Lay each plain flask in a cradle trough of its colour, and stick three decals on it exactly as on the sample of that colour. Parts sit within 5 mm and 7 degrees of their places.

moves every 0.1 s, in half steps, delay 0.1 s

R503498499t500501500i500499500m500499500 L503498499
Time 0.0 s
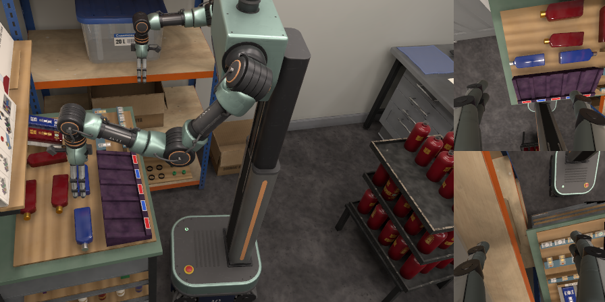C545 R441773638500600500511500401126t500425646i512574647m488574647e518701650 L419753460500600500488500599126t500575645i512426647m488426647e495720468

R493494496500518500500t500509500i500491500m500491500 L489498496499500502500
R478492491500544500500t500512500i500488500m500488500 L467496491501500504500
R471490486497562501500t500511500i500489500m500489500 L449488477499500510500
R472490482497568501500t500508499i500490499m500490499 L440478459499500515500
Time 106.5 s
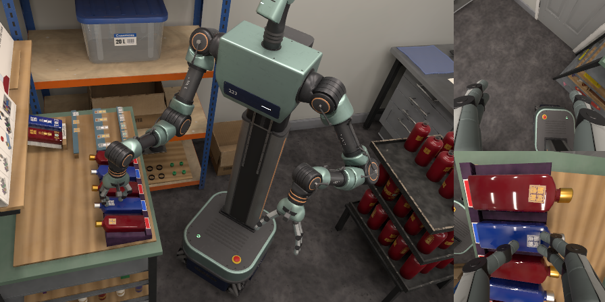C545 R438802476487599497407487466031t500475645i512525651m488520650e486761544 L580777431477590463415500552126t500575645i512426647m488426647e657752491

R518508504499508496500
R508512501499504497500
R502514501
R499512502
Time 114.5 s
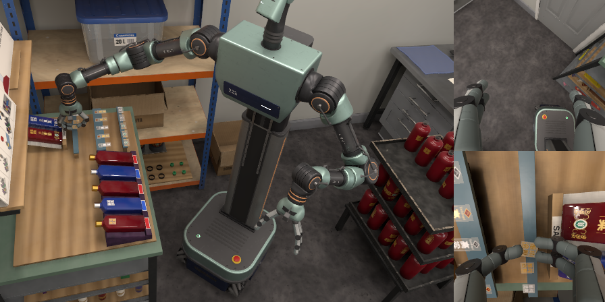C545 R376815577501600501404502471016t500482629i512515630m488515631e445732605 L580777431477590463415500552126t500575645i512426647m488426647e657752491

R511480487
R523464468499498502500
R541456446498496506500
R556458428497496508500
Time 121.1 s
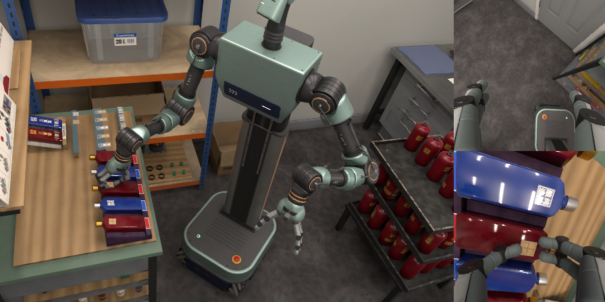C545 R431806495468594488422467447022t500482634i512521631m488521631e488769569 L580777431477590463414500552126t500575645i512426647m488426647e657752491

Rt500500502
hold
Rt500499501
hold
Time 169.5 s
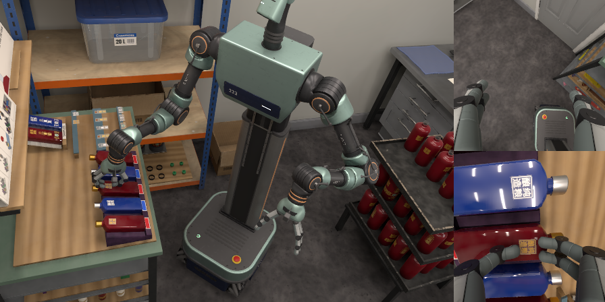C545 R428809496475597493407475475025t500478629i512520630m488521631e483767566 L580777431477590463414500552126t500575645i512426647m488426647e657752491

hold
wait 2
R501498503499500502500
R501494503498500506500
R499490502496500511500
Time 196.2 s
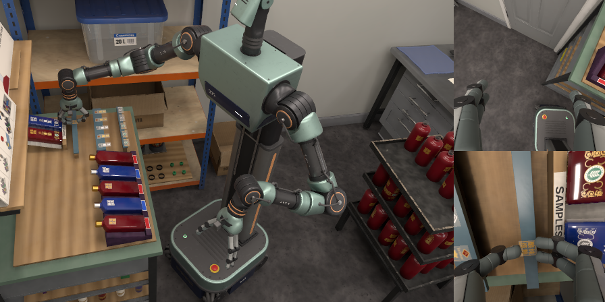C545 R372819590499600499403499474019t500480629i512516630m488516630e447742611 L528777418468590471432500573126t500575645i512426647m488426647e619752455

R503498503500504500500
Ri500498500
hold
R504498501t500501500
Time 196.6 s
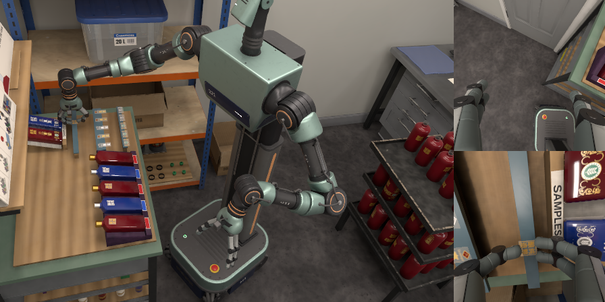C545 R371819590499600499403499477018t500480629i512515630m488516630e447742611 L528777418468590471432500573126t500575645i512426647m488426647e619752455

hold
R504496501501500498500
R504494501501500496500
R504494501501500496500
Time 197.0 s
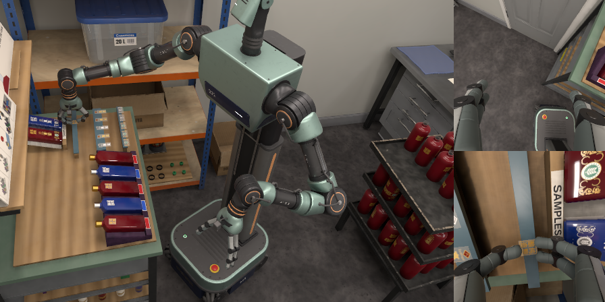C545 R371819590500600499403500477018t500481629i512515631m488517631e447742611 L528777418468590471432500574126t500575645i512426647m488426647e619752455

R504492501m500498499
R504488501501500498500i500498499
R504484501m500499500
R502480501
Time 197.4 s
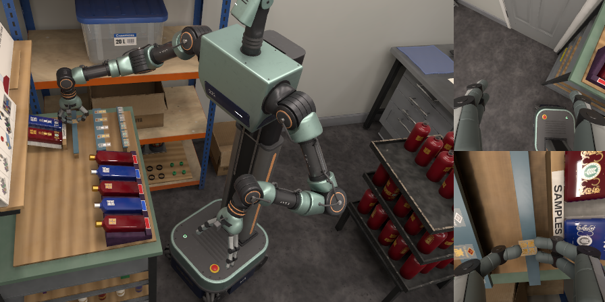C545 R372818590502600500403502477018t500481629i512515631m488516630e446742610 L528777418468590471432500574126t500575645i512426647m488426647e619752455

R502480501
R500486500
hold
R502496501
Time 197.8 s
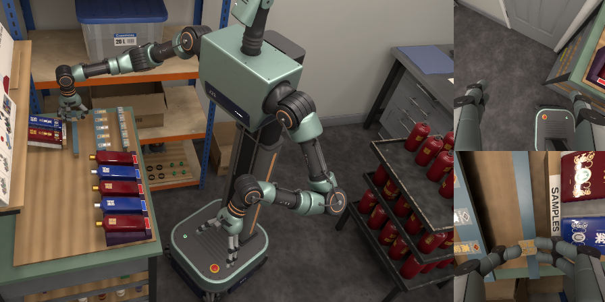C545 R372815590502600500403502477018t500481629i512515631m488516631e446741611 L528777418468590471432500574126t500575645i512426647m488426647e619752455

hold
R504494499
R513480487499500502500
R525464475501500504500
R545456454499500508500
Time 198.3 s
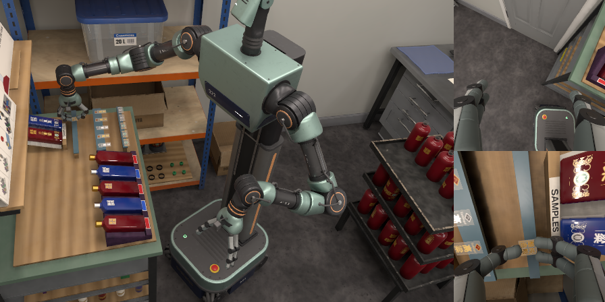C545 R372813589501600500403501477018t500481629i512515631m488516631e446740613 L528777418468590471432500573126t500575645i512426647m488426647e619752455

R562456434497500509500i500498500m500498500
R573462421494500511500
R576468416496502513500
R578474412495502515500
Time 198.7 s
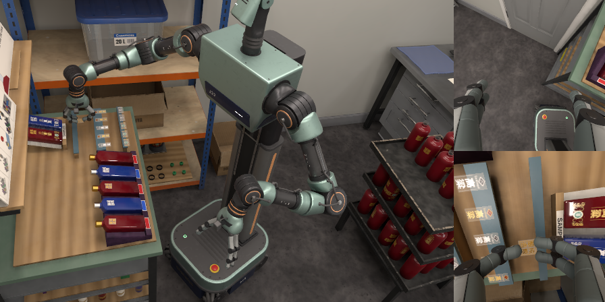C545 R384805576494600499403494477017t500480629i512514631m488516631e451737623 L528777418468590471432500574126t500575645i512426647m488426647e619752455

R577480414495500515500
R578484412496500513500
R578488412496500513500
R576492411496500513500
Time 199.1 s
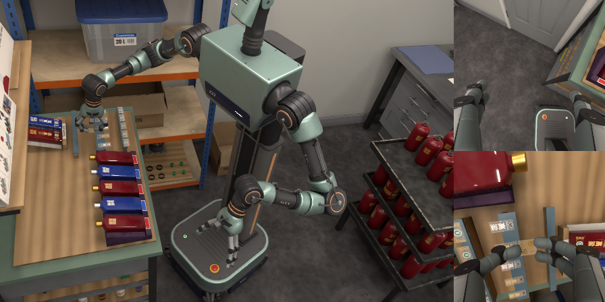C545 R400801558483599496404483478017t500480629i512514631m488515631e459743623 L528777418468590471432500573126t500575645i512426647m488426647e619753455

R571496414496500513500
R559506423497500509500
R545518441498500506500
R525528462499500504500
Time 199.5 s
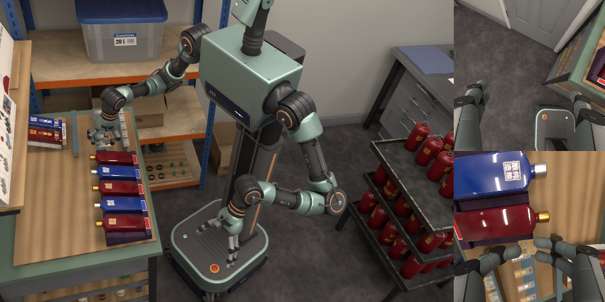C545 R414800540475596493406474479017t500480629i512514631m488515631e475763607 L528777418468590471432500573126t500575645i512426647m488426647e619753455

R511530478
R501526492499500502500
R496520499
R497516501
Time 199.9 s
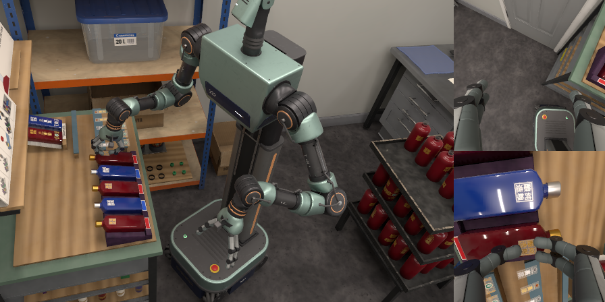C545 R418806534473596492406472479017t500480629i512514631m488515631e485768597 L528777418468590471432500573126t500575645i512426647m488426647e619753455

R497510501
hold
hold
hold
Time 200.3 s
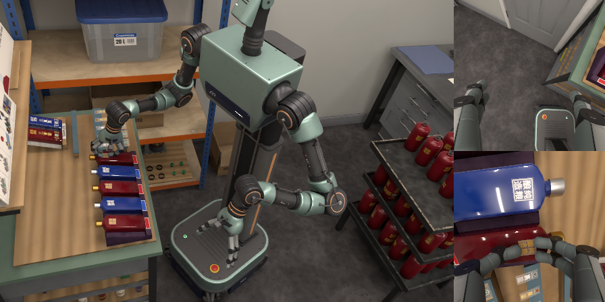C545 R417809534472596492406471479017t500480629i512514631m488515631e485768597 L528777418468590471432500574126t500575645i512426647m488426647e619752455

hold
hold
R501500503
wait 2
R499498502i500499499
Ri500501499m500500499
Rt500499500i500504499m500503499
Ri500506500m500505500
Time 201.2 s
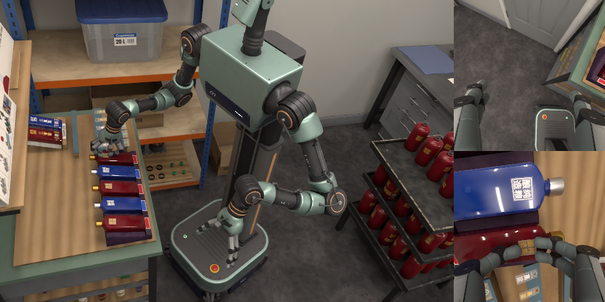C545 R417809534472596492406471479017t500480629i512514631m488516631e485768597 L528777418468590471432500574126t500575645i512426647m488426647e619752455

R502498501499500504500t500498500i500506500
R504496501497500509500
R503496503496500518500m500502500
R505496504494500523500
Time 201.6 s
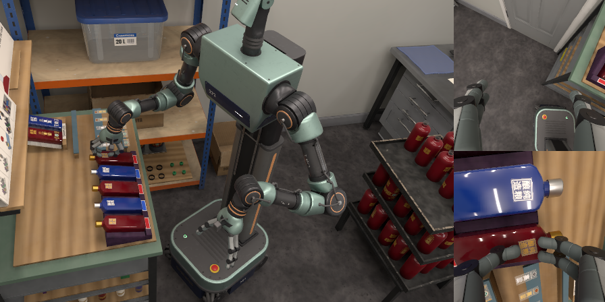C545 R417809534470595491407468480023t500479629i512520630m488519631e486768598 L528777418468590471432500574126t500575645i512426647m488426647e619752455

R503496503496500518500
Rt500500501
R500498500
hold
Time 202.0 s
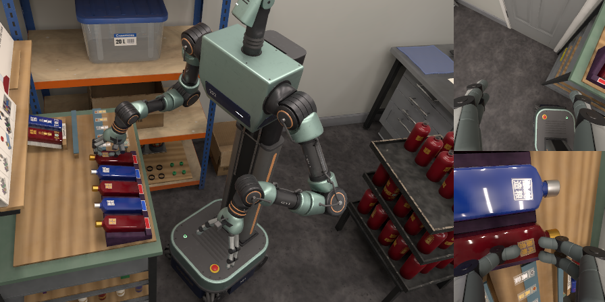C545 R417808535459591489411458481025t500479629i512521630m488520631e493769600 L529777418468590471432500574126t500575645i512426647m488426647e619752455

hold
R503502503t500503500i500497500m500497500
R505504504t500505500i500495500m500495500
R505504504m500495500
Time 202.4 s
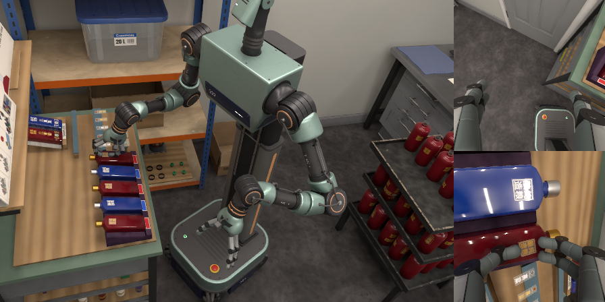C545 R417808534459591489411458481022t500480629i512520630m488519631e493769599 L528777418468590471432500573126t500575645i512426647m488426647e619753455

R506504502t500503500i500495500m500495500
R506502502501500496500t500502500i500495500m500496500
R506502502501500490500t500502501m500497500
R501502503503500484500t500499500i500499500
